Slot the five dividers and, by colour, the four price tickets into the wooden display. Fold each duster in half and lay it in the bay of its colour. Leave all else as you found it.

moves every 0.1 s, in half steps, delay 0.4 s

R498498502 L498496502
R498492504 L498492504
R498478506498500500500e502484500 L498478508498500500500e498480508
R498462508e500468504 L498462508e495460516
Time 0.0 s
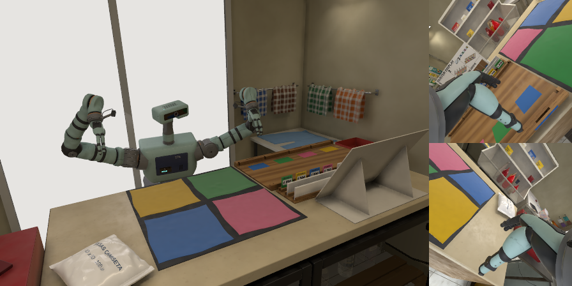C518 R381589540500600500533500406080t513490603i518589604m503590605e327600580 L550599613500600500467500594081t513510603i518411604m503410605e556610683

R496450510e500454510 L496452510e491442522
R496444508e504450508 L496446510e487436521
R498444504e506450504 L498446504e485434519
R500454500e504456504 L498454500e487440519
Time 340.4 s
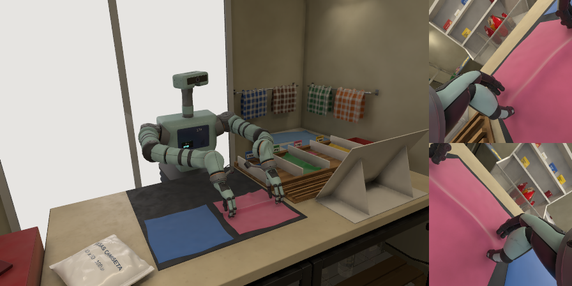C518 R510642490502600496538496408039t512513604i518564605m503565605e432596545 L557640508502600496462505592037t513486604i518436606m503435605e558605605

R498500504t500494501
R498494502502500500500 L500496502502500502500
R500490500504500500500t500499500i500499500m500498500 L500498500504500502500t500499500i500501500
R502488496t500504500 Lt500494499i500504499m500501500
R502492496t500505500 L498500502t500499500i500501500m500499500
R502498496500500500500t500505500i500499500 L500502502m500501500
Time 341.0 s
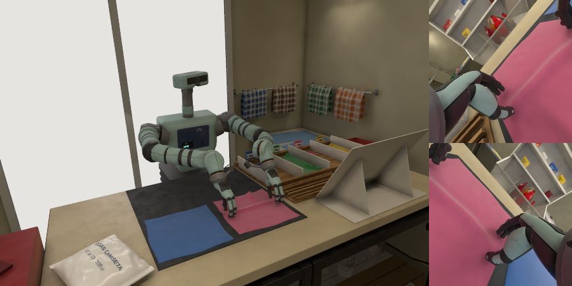C518 R510642490501600496538496408042t513510604i518564605m503565605e432596545 L556640508502600496462504592037t513486604i518436606m503435605e558605605

R502504498t500505500 L500506502m500501500
R500508502t500502500i500499500 L500508504
R498506504t500507499i500495499m500498499 L498508504
R498504504t500501500i500500501m500501500 L498502504
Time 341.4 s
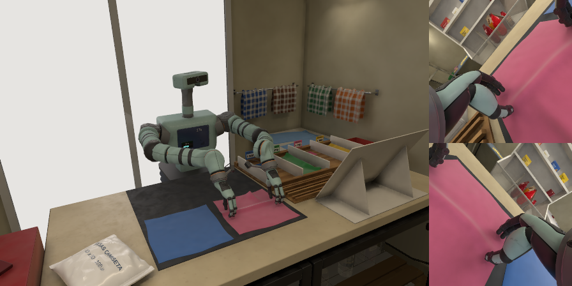C518 R511640489501600498538498408041t513510605i518564605m503563605e434596546 L557640508501600498462502592033t513482604i518438605m503436605e556604604

Rt500502500i500502500
Ri500502500m500501501
hold
R498502500t500504500i500496500m500496500 Lt500498501i500504500m500503501
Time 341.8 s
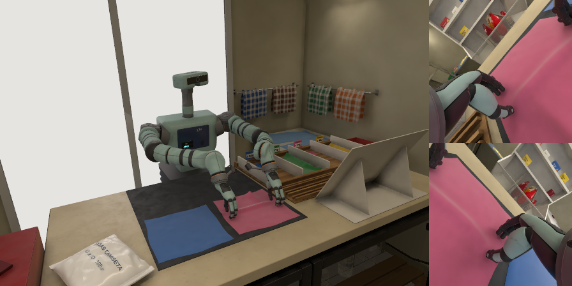C518 R511642489501600498538498408035t513514605i518562605m503562605e435597546 L557642508501600498462502592034t512484604i518437605m503437605e556605604

R500502498t500505500m500495500 L500500498t500496501i500506500m500504501
R500502496498500500500i500496500m500495500 L502502496t500496500m500505500
R500504494t500501500i500495500m500495500 L502502496t500494500i500506500m500506500
R502504492498500500500m500495500 L502502494t500498500i500506500m500506500
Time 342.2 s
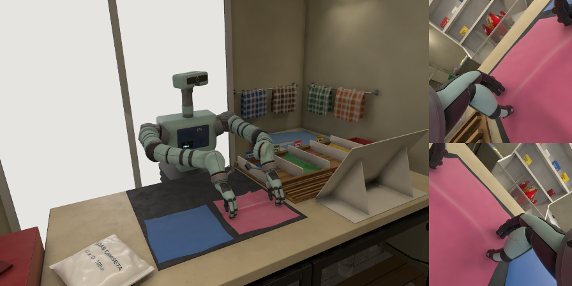C518 R511642489501600498538498408035t513515604i518562605m503563605e435597546 L557642508501600498462502592033t512483604i518437605m503437605e556605604

R502504492i500496500m500495500 L502502494498500498500i500506500m500506500
R502504492496500500500t500502500i500495500m500495500 L502502494t501498499i500506500m500506500
Rm500495500 L504504494498500500500i500506500m500506500
R500504494t500503500i500495500m500495500 L504504494496500500500i500506499m500506499
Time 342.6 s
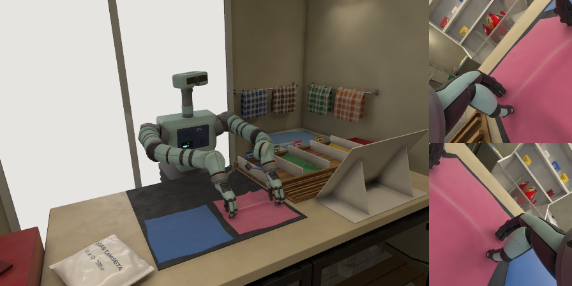C518 R512642488501600498538498408031t513513605i518557605m503557605e436597546 L557642507501600498462502592027t512483605i518444606m503443606e555605603

R500504492498500498500i500495500m500495500 L502502494i500506500m500506500
R502504492i500495500m500495500 L502502494t500496500i500506500m500506500
R502504492496500498500t500504500i500495500m500494500 L502504492i500505500m500505500
R500504492t501502500i500495500m500494500 L502504494498500498500i500507498m500506500
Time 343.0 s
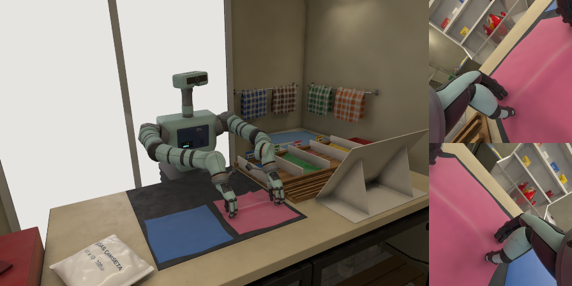C518 R512642487501600497538497408030t512509605i518552605m503551605e437597547 L557642506501600497462503593024t512487605i518451606m503450606e553604603

Rt501502500i500495500m500494500 L502504496m500506499
Ri500494499m500495500 Lt501486499i499504499m500502499
Ri500494498 Lt501492500i499501500m500501500
Rt500510500m500498498 Lt501486499i499503499m500502500
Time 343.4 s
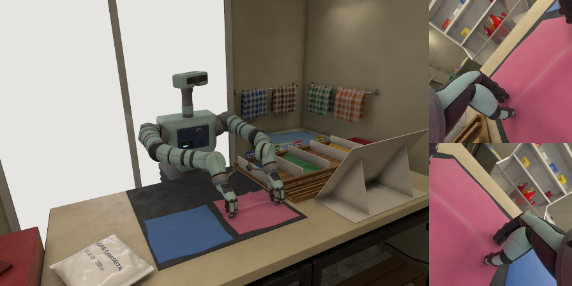C518 R513642486502600496538495408028t512504605i518546606m503544606e438598547 L558642505501600496462504593019t512489605i518458605m503457606e552604602

Rt501518499i499493497m501496497 Lt501489499i500499500m500500501
Rt501526497i499491496m501494496 Lt501484498i500501499m500502499
Rt501526496i498490495m501494497 Lt501491499i501498501m500501500
Rt500506500i501507503m499503502 Lt501485498i500501500m501503499
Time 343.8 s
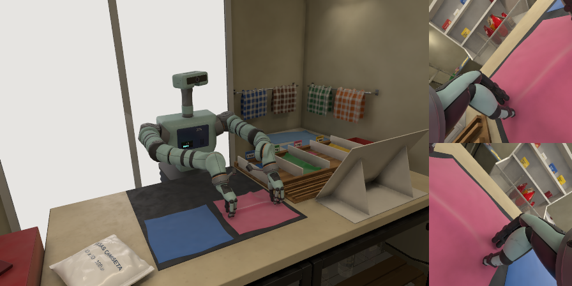C518 R513642486502600495538495408024t513502604i518539604m503539606e438598547 L558642504502600496462504593015t512489605i517462604m503461605e551604602

Rt500506500i501505502m499501501 Lt502479495i499505497m501505497
Rt501514498i500499499m500498500 Lt503473493i498509495m501506497
Rt502519495i499490495m501495498
Ri499492496
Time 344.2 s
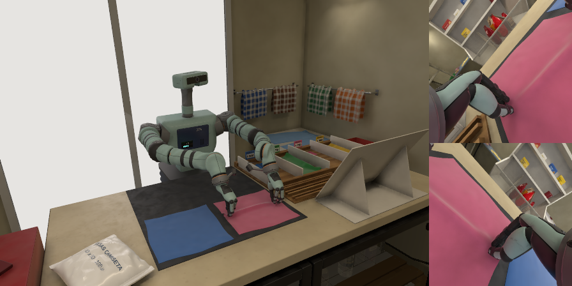C518 R513642486502600495538495408000t513520603i516530600m504535603e438598547 L558642504502600496462504593007t512483605i517465603m503462605e551604602

Rt502515495 Lt503483494
hold
hold
R498500500t502513497i500495498m500501500 L500500502t502485495i499504498m500500499
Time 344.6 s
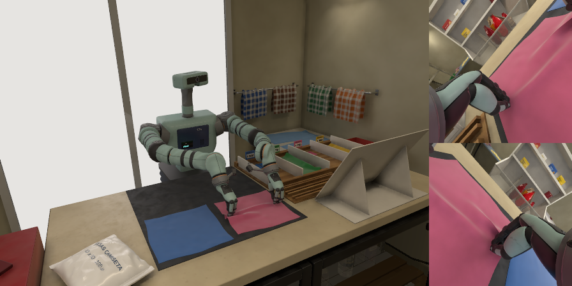C518 R513642485502600495538495408000t513527603i517534602m504533603e438598547 L558642504502600496462505592000t512472604i517467602m504467603e552604602

R498500502t501509499i501504501m500506501 L500498504t502489498i500498500m500495500
R498498504t500502501i501513503m500512502 Lt501499501i501487503m500485502
R496500504t500504501i501513503m500512502 Lt501498501i501491502m499487502
R496500506t500499501i501513502m500513502 L498498504t501503501i500488502m500488502
R496500506502500502500t500500501i501506501m500506501 Lt501501501i500494501m500496501
Rt500494500i500506500m500507500 L498500506502500500500t501506500i499492500m501494500
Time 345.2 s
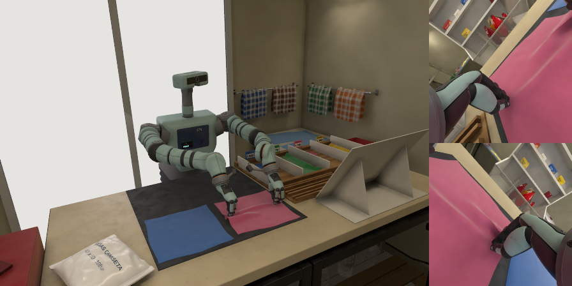C518 R513642486502600495538495408000t512528604i516537603m504536603e438598547 L558642504502600495462505592000t512470604i518463603m503463604e552604602

R498500506t500495501i500502500m500502500 Lt501505500i500497500m500498500
R498500508t500490501i500505500m500506500 L496498506t500510500i500495500m500495500
R496500508t500491501i500502500m500502500 L496498508500500502500i500498500m500497500
R496500510t500486501i500505500m500506500 Lt500513500i500495500m500493500
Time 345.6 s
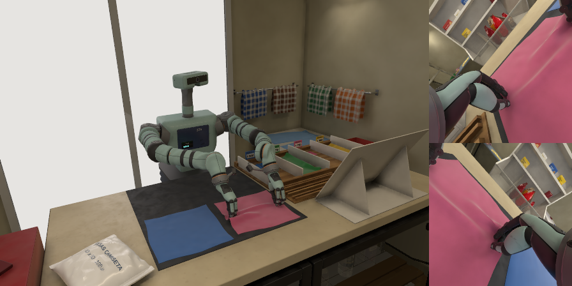C518 R512642486502600496538495408006t513531604i518550606m504549605e437597546 L558642504502600496462505592006t512470605i518451606m503450606e553604602

Ri500502500m500502500 L498498508t500509501i500498500m500497500
R496500508502500500500t500484500i500505500m500505500 Lt501514500i500494500m500494500
Rt500487500i500502500m500502500 L498498506t500509500i500497500m500498500
R496500508t500484500i500506500m500506500 L498498506502500500500t500514499i500493500m500493500
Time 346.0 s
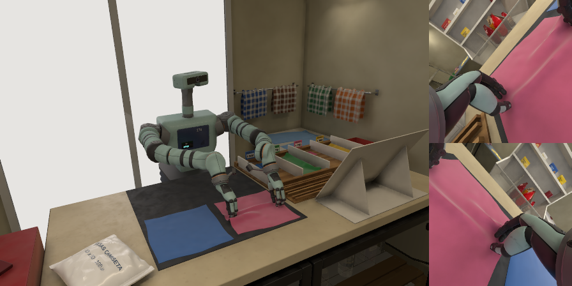C518 R512642487502600496538495408013t513528604i518554606m504554605e436597546 L558642505501600496462504592016t513475604i518446605m503446605e553605603

R496500510t500482499i500508500m500508500 L498498508t500513499i500493500m500493500
hold
Rt499487499 Lt500506500m500496500
R500500504t499492500 Lt500498501i500505499m500502499
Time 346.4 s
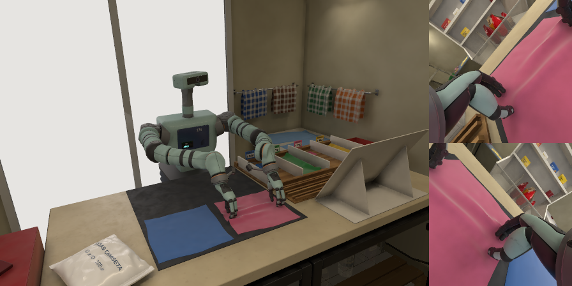C518 R512642487502600497538496408028t513518604i518558606m503558605e435597546 L558642505501600497462503593031t513485604i518441605m503441605e554605603

Rt499496501 Lt501479500i499514498m500508499
Rt499499501 Lt502465494i499522494m500512497
Rt500500501 Lt503462491i499521493m500512497
Rt500501501 Lt499507501i501486502m500492501
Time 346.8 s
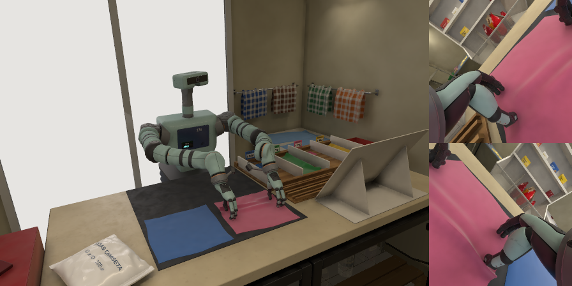C518 R511642488502600497538496408048t513505603i518566606m503566605e435597546 L557642506501600497462503593049t513496603i518435605m503435605e554605603

Rt500502500 Li501479505
Rt500503500
Rt500504500 Lm500496501
Rt500505500 Lt500506500
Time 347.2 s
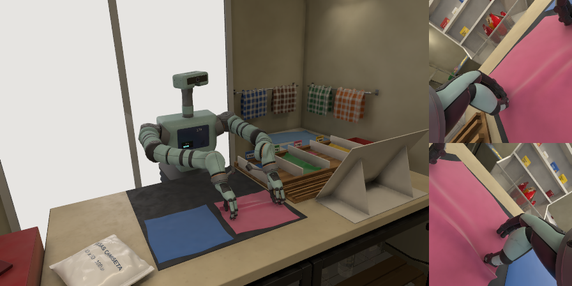C518 R512642488501600497538497408047t513506604i518566606m503566605e435597546 L557642506501600497462503593001t515465599i517456600m503447602e554605603

Rt500506500 Lt500505500
R498502502500500500500t500507500 Lt500505500
R498502502502500502500t500508500 L500500502502500500500
Rt500508500 Lt500503501
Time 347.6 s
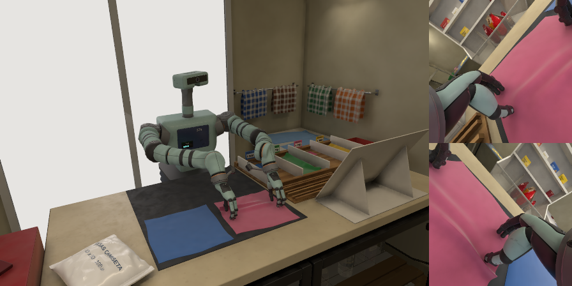C518 R512642488501600497538497408046t513507604i518566606m503566605e435597546 L557642506501600497462503593037t513484604i518435605m503434605e554605603

Rt500509500
R498502502500500500500t500509500
Rt500505500i500498500m500499500 Lt500499500i500502500m500501500
Rt501514498i500490498m500495499 Lt500488498i500508499m500504499
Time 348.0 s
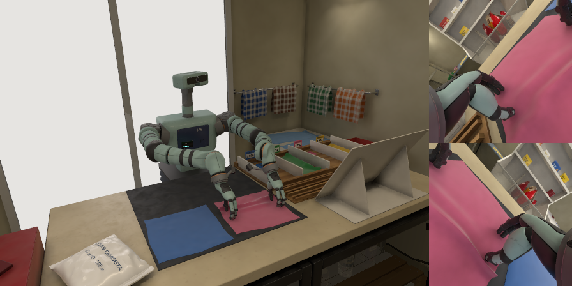C518 R511642489500600498538498408044t513509605i518566606m503566605e435597546 L557642506501600498462502593040t513487604i518435605m503434605e553604603

R500502498t500504500i500498500m500499500 Lt501478495i499514497m500508498
Rt501517497i500491498m500495499 Lt502476494i499514497m500508498
Rt500502500i500504501m500501501 Lt500507501i500494501m500498501
Rt501500500i500502500m500499500 Lt499514503i501491502m500497501
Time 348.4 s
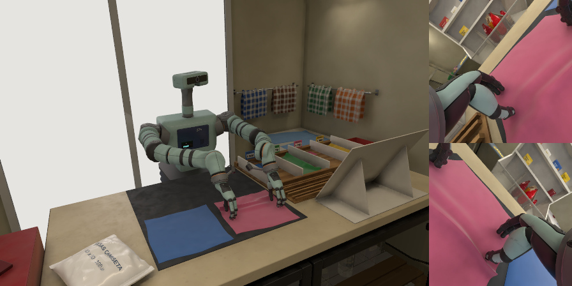C518 R511642489500600499538499408042t513511605i518565606m503565605e436597546 L557642506501600498462502593039t513487605i518436605m503435605e553604602

Rt501504500i500499500m500499500 Lm500497501
R498500502t501510499i500493499m500497500 Lt499508502m500499501
Rt501516497i500489498m500495499 Lt499506501
Rt501514497 Lt499506501
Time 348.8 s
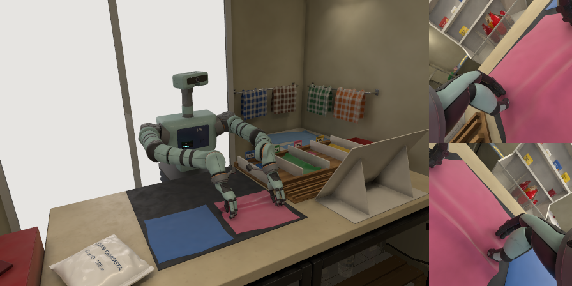C518 R512642489500600499538499408032t512516604i518560605m503562605e436597546 L557642506501600498462502593019t514473602i517443604m503440604e553605602

Rt501507499i500497500 Lt499506501
Rt500499501m500498500 Lt499507501
Rt500496501i500502501
R498498504i500501501m500499501 Lt500503500i500501500m500502500
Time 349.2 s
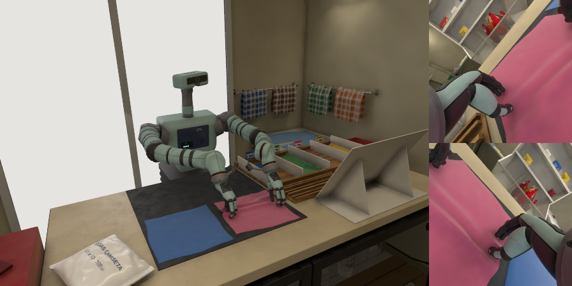C518 R511642489500600499538499408019t513524603i518553604m504559605e436597546 L557642506501600498462502593029t513480604i518439605m503438605e553604602

Rt499496501i500502501 Lt500496499i500502500
Rt499495502i500505501m500501501 Lt501487497i499507499m500504499
Rt499494501i500507500m500502500 Lt502480495i499512498m500506498
Rt500494501i500506500m500502500 Lt501484496i500509498
Rt500493501 Lt500494499i500504499m500504499
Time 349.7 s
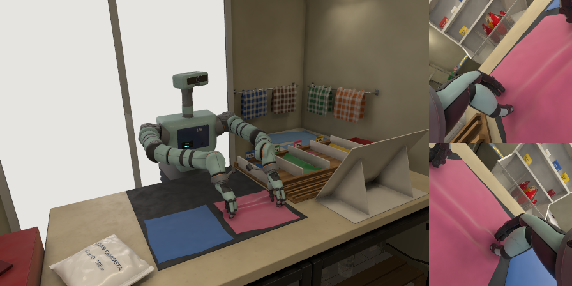C518 R512642488500600498538498408015t513527603i518552604m504557605e436597546 L557642506501600498462502593030t513481604i518439605m503439605e553604602

Rt499492501m500502500 Lt499516504i501491502m500496502
Rt499491501 Li500491502m500494502
Rt499491501 Lt499514503m500494502
Rt500491501 Lt499509501m500495501
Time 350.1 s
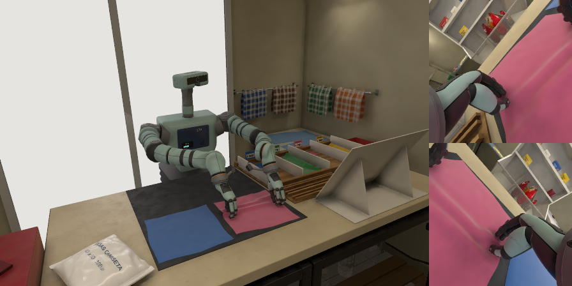C518 R512642488500600498538498408021t513524603i518558605m504558605e436597546 L558642506501600498462502593006t514465601i517449603m503444604e553605603

Lt499507501
Lt499507501m501497501
Rt500496501m500499500 Lt500503501i500501501m500500501
Rt500502500i500499500 Lt500496500i500502500m500502500
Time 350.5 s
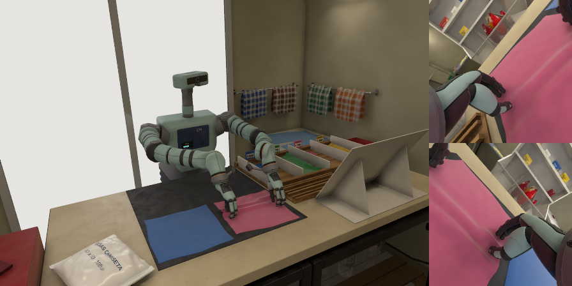C518 R511642488500600498538498408026t513521604i518559605m504560605e436597546 L558642506501600498462502593022t513476604i518441605m503441605e553604603

Rt501516496i500490498m500495499 Lt501487497i500507498m500505498
Rt503529489i499481494m500490497 Lt501482495i500511497m500508498
Rt503530487i499481493m500490496 Lt501488497i500507499m500505499
Rt502515494i500490497m500493498 Lt499510502i500495502m500499501
Rt501505499i500495499m500498500 Lm500497501
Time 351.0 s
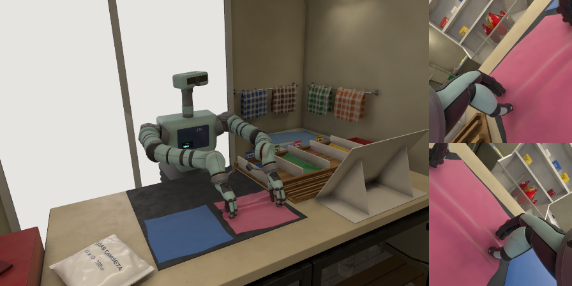C518 R511642488500600499538498408026t513521604i518559605m504559605e436597546 L557642506501600498462502593026t513479605i517442606m503439606e553604603

Rt500500501i500498500m500500501 Lm500496501
Rt499498502i500499501m500500502 Lt500507501i500495500
Rt499496502i500500501 Lt500505501
Rt499496502 Lt500505501
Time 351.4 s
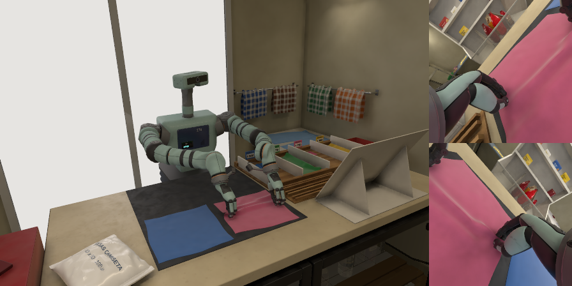C518 R512642488500600499538499408000t514537600i517548603m503551602e436597546 L558642506501600498462502593007t513467602i517449604m503445604e553604603

L500498504t500505501i501500500
Lt500505501i500501500
L498498504t500505501m500501500
Lt500505501
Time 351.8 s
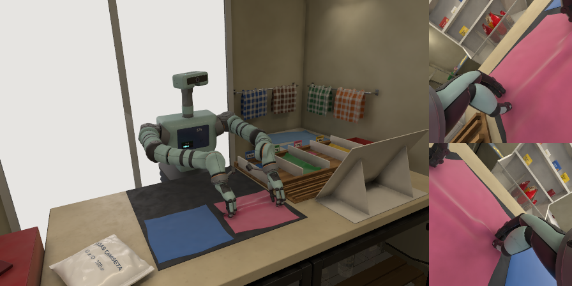C518 R511642488500600498538498408002t514535602i518548604m503551604e436597546 L557642506501600498462502593022t513477604i517442605m503442605e553604603

Lt500505501
Rt500500501i500499500m500499500 Lt500508500i500498500m500497500
Rt501505498i500496499m500498499 L498496504t500508500i500497500
Rt501512495i500492497m500495498 Lt500508500i500498500
Rt501513495i499492497m500495499 Lt500510500i500495500m500495500
L498496504t500501500i500497500m500497500
R498496502i499492497 Lt500501500i500495500m500496500
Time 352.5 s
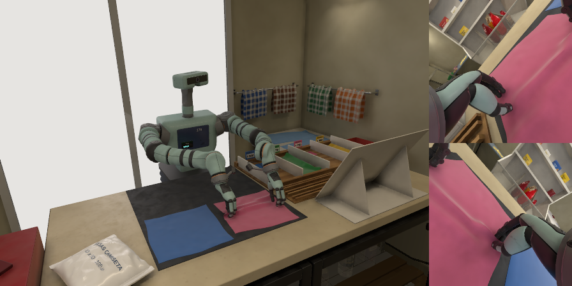C518 R511642488500600498538498408003t513533603i518548604m503551604e436597546 L558642506501600498462502593025t513480605i518442605m503442605e553604602

Rt502513495m500496499 Lt500498500
Rm500495498 L498498502m500498500
Ri500491496 L498500504
Rt502514494 L498500504
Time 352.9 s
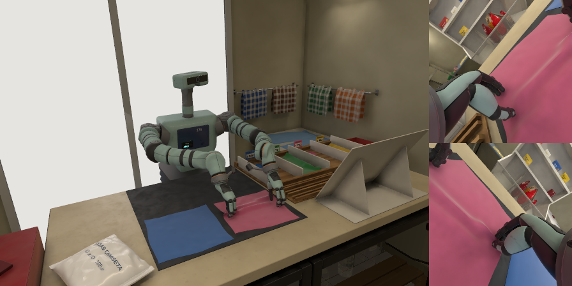C518 R511642489500600498538498408000t513535603i517546604m503548604e436597546 L557642506501600498462502593039t512489605i518437605m503437605e553604602

L498500504
Lt501499500
hold
hold
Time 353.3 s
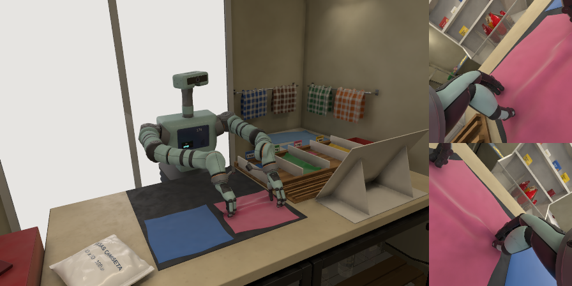C518 R511642488500600498538498408000t513535603i517547604m503548604e436597546 L557642505501600498462502593041t512488605i518434605m503435605e553604602

Lt501499500
L498502502502500502500t501497500i500502500m500502500
Lt501489499i500506500m500503500
Lt502478496i500513498m500507499
Lt503471492i500517496m500511498
Lt502482495i500512497
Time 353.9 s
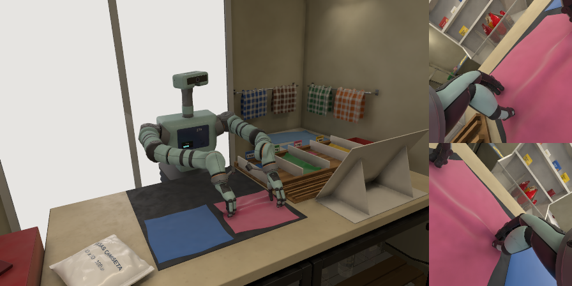C518 R511642488500600498538498408000t513535603i517547604m503548604e436597546 L557642506501600498462502593041t512487604i518434605m503434605e553604602

Lt500496499i500504500
L500498506t498523505i500486503m500494501
Lt498523505i500485503m500491502
Lt499516503i500490501m501493502
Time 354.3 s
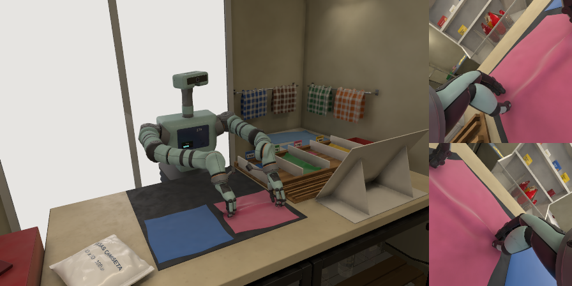C518 R511642488500600498538498408000t513535603i517547604m503548604e436597546 L557642505500600499462501593014t514469601i518447603m503438605e552604602

Lt500507501i500495501m501496502
Lt500505501
Lt500506501i500498501
Lt500500501i500499500m500499501
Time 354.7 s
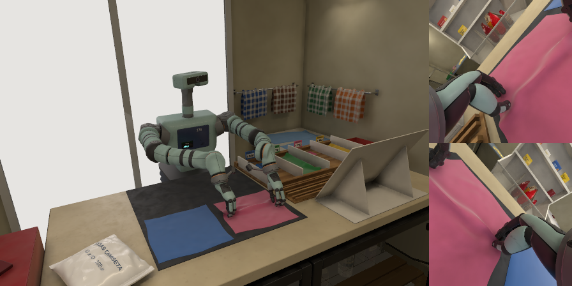C518 R511642488500600498538498408000t513535603i517547604m503547604e436597546 L557642505500600499462501593023t513477603i518442605m503440604e552604602

Lt500493499i500505499m500502500
Lt501485497i500510498m500504499
Lt501482495i500512497m500506498
Lt502478492i499514496m500510497
Lt501487495i499509497m500508498
Lt501491496i500507498m500507499
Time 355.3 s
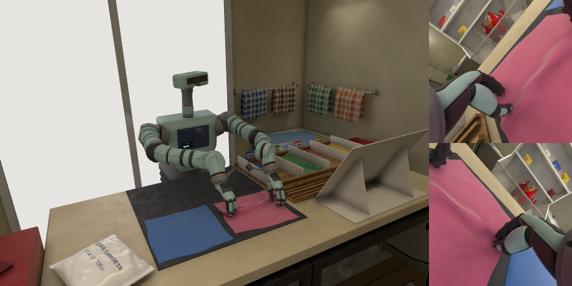C518 R511642488500600498538498408000t513535603i517547604m503548604e436597546 L557642505500600499462501593028t513479604i518439605m504439605e552604602

Lt499518506i501493503m500498503
hold
Lm500495502
Li500495502
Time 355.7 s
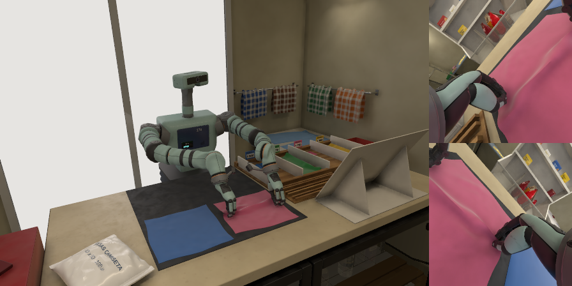C518 R511642488500600498538498408000t513535603i517547604m503547604e436597546 L557642505500600499462501593000t514459599i517452602m504447603e552604602

Lt499505501i500497501m499495501
Lt499505501
L500498504t499505500i500497500
Lt500505500m500498501
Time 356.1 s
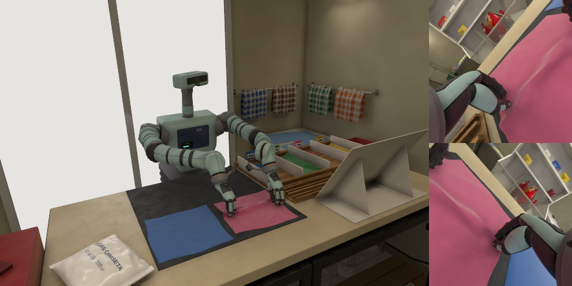C518 R511642488500600498538498408000t513535603i517547604m503547604e436597546 L557642505500600499462501593014t513473604i518446605m504447605e552604602

Li500498500
Lt500503501
hold
Lt500504501i500498500m500496501
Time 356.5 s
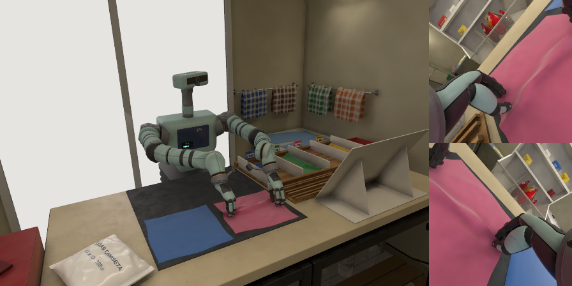C518 R511642488500600498538498408000t513535603i517547604m503547604e436597546 L557642505500600499462501593020t513477604i518444605m503444605e552604602

L498496504t500507500i500496500m500493501
L498494506t500504500i500499500m500495501
L498492506t500509500i500495500m500490500
L498492506t500505500i500499500m500498500
L496494506t500505500i500494500m500496499
L496496508t500502500
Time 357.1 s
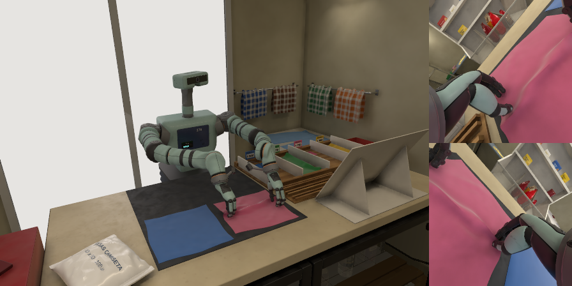C518 R511642488500600498538498408000t513535603i517547604m503547604e436597546 L557642505500600499462501593029t513482605i518441605m503440606e552604602

L498500506t500501500
L500502504
L498502504
L498502506m500501500
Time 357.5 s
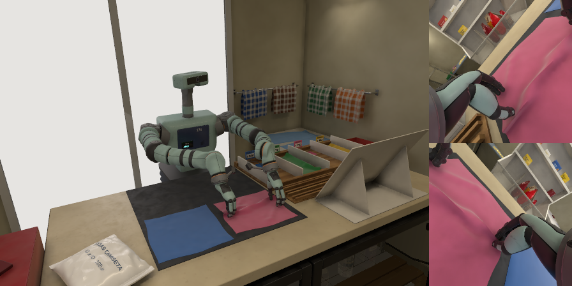C518 R511642488500600498538498408000t513535603i517547604m503547604e436597546 L557641506500600499462501593039t513488605i518437605m503435605e552604602

hold
L500502504t501500500
Lt500501500
Lt500500499
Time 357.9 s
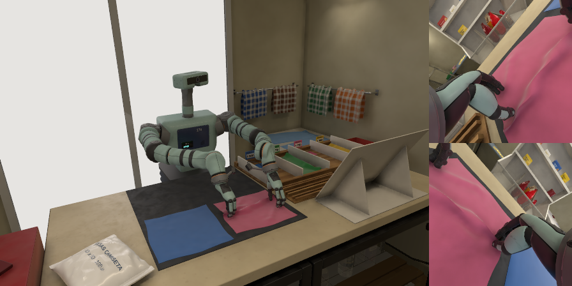C518 R511642488500600498538498408000t513535603i517547604m503547604e436597546 L557642506500600499462501593041t512488605i518434605m503433605e553604602

Lt500500499
L500496504t500500501
L500486504t500500501
L498482506
L496482510
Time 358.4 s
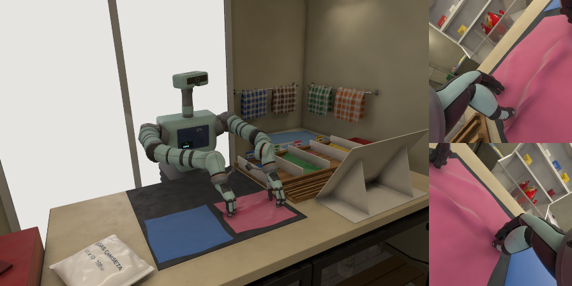C518 R511642488500600498538498408000t513535603i517547604m503547604e436597546 L557642506500600499462500593041t513487604i518434605m503434605e553604602

L493486512
L493494514
L493502512
L496510508
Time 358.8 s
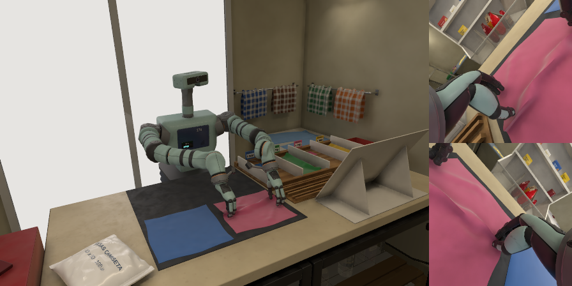C518 R511642488500600498538498408000t513535603i517547604m503547604e436597546 L557640506500600499462501593041t513487605i518434605m503434605e553604602

L500512504
L498510504
L498506504
hold
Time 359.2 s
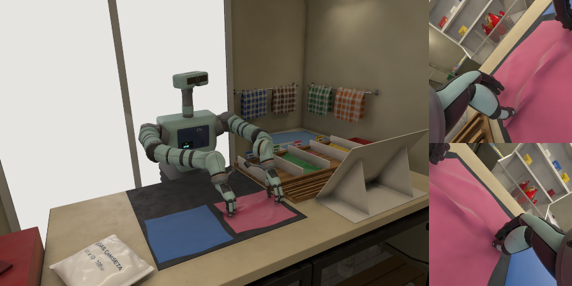C518 R511642488500600498538498408000t513535603i517547604m503547604e436597546 L556640508500600499462501593041t513487605i518434605m503434605e555604604

hold
hold
Lt500501499
L500502502502500500500t500497500i500503500m500503500
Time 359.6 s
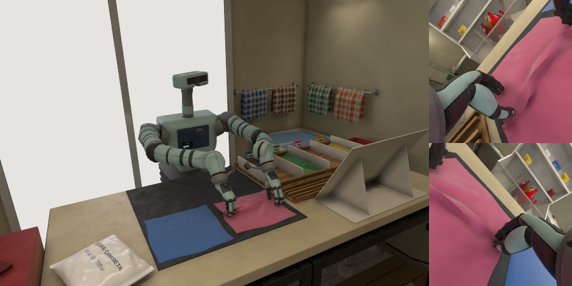C518 R511642489500600498538498408000t513535603i517547604m503547604e436597546 L556642508500600499462501593040t513487605i518434605m503434605e555605604

Lt500495500i500505500m500505500
Li500505500
Li500505500m500505500
Lt500495500i500505500m500505500
Lt500494500i500505500m500505500
